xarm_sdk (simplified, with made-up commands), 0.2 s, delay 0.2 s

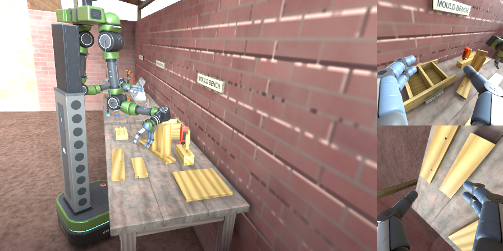R 94 -567 169, -50 0 -87, 86 15 -49, 90, tips 0 -54 146, 12 53 147, -12 53 147. L 418 -12 363, 48 -86 -16, -87 -49 0, 94, tips 0 56 145, 12 -55 146, -12 -55 147. Base. Camera -636 -1697 745, 67 68 -31, 73 -68 8
right.set_servo_cartesian([93.6, -567.5, 169.2, -150.6, -4.1, 97.6])
right.set_gripper_position(604)
right.move_thumb(0.0, -53.9, 145.8)
right.move_index(11.5, 52.6, 146.9)
right.move_middle(-11.5, 52.9, 146.5)
left.set_servo_cartesian([418.3, -11.7, 363.3, 179.8, -80.6, -60.4])
left.set_gripper_position(634)
left.move_thumb(0.0, 56.1, 145.4)
left.move_index(11.5, -55.1, 146.2)
left.move_middle(-11.5, -55.0, 146.6)
base.move(0.0, 0.0, 0.0)

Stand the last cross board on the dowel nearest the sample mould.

right.set_servo_cartesian([79.9, -554.6, 121.1, -162.8, 4.1, 84.3])
right.set_gripper_position(605)
right.move_thumb(0.0, -54.4, 145.9)
right.move_index(11.5, 53.1, 147.1)
right.move_middle(-11.5, 52.7, 146.7)
left.set_servo_cartesian([418.3, -11.7, 363.4, 180.1, -80.5, -60.6])
left.set_gripper_position(636)
left.move_thumb(0.0, 55.8, 145.4)
left.move_index(11.5, -55.5, 146.2)
left.move_middle(-11.5, -55.7, 146.5)
